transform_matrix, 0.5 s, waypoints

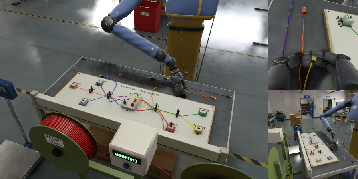R 596 -6 14, 30 49 -82, 93 -32 15, 3, tips 0 -15 158, 15 5 157, -15 16 160. Base. Camera 1975 -197 1184, -76 -10 -64, -13 99 0
matrix: 0.191 0.934 0.302 0.596 0.812 -0.323 0.486 -0.006 0.552 0.153 -0.820 0.014; gripper: 0.003; thumb: 0.000 -0.015 0.158; index: 0.015 0.005 0.157; middle: -0.015 0.016 0.160
base: 0.000 0.000 0.000

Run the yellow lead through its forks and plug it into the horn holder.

matrix: 0.191 0.934 0.302 0.603 0.811 -0.323 0.487 -0.008 0.552 0.152 -0.820 0.011; gripper: 0.000; thumb: 0.000 -0.014 0.158; middle: -0.015 0.015 0.160
base: 0.000 0.000 -0.001
